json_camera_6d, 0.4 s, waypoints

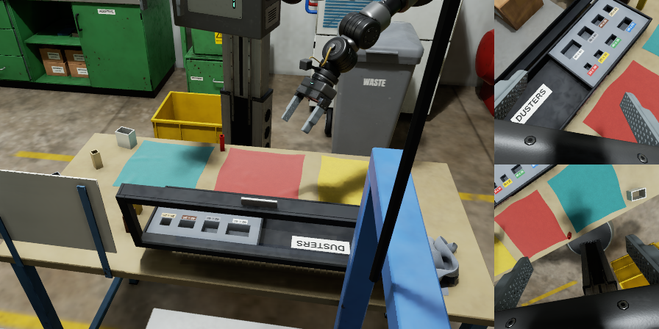R -233 -428 1136, 0 80 60, -90 -26 35, 110. L 131 -114 1116, -54 83 11, -35 -35 87, 110. Base. Camera 884, 0 -80 -60
{"right": {"position": [-0.233, -0.428, 1.136], "rotation": [-0.436, 0.537, -0.722, -0.900, -0.259, 0.352], "gripper": 0.110}, "left": {"position": [0.131, -0.114, 1.116], "rotation": [-0.764, -0.430, -0.480, -0.351, -0.347, 0.870], "gripper": 0.110}, "base": [0.000, 0.000, 0.000]}

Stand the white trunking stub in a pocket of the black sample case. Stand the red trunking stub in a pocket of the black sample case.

{"right": {"position": [-0.233, -0.429, 1.137], "rotation": [-0.436, 0.537, -0.722, -0.900, -0.258, 0.352], "gripper": 0.110}, "left": {"position": [0.095, -0.107, 1.146], "rotation": [-0.356, -0.440, -0.824, -0.792, -0.327, 0.516], "gripper": 0.110}, "base": [0.000, 0.000, 0.000]}
